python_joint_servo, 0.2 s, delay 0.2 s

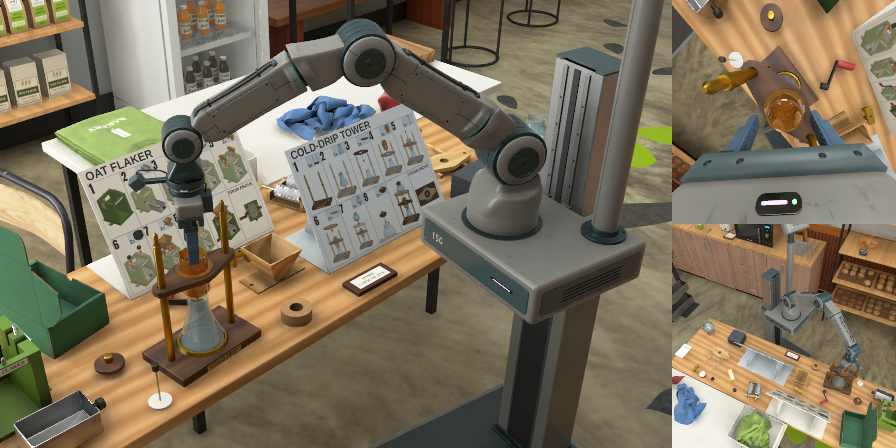R joints 16 48 -4 71 4 61 -3, 663 -199 250, 2 0 -100, -31 -95 0, 74. Torso joints 609. Base. Camera 1141 1081 1119, -45 -72 -52, -85 53 0
arm.servo_j([0.280, 0.831, -0.072, 1.239, 0.065, 1.058, -0.045])
arm.gripper.move(0.074)
torso.move(0.609)
base.move(0.000, 0.000, 0.000)

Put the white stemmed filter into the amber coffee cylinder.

arm.servo_j([0.142, 0.788, -0.126, 1.250, 0.074, 0.973, 0.213])
arm.gripper.move(0.064)
